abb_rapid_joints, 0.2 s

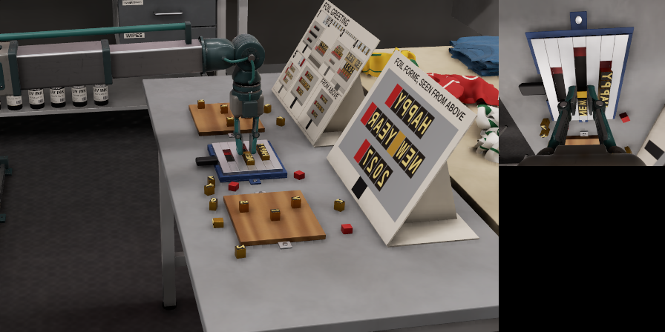R joints 0 91 169 180 0 -91 90, 860 -7 43, 0 0 -100, 100 -2 0, 17. Torso joints 561. Base. Camera 482 -1742 808, 20 89 -42, 98 -21 2
MoveAbsJ [0.5,91.4,169.3,179.8,-0.1,-91.2,90.5], vmax, fine, tool0;
g_MoveTo 17.1;
Set_torso [560.9];
Set_base [0.0,0.0,0.0];

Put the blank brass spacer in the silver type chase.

MoveAbsJ [0.5,91.4,168.8,179.3,-0.1,-91.1,90.4], vmax, fine, tool0;
g_MoveTo 32.3;
Set_base [0.0,0.1,0.0];
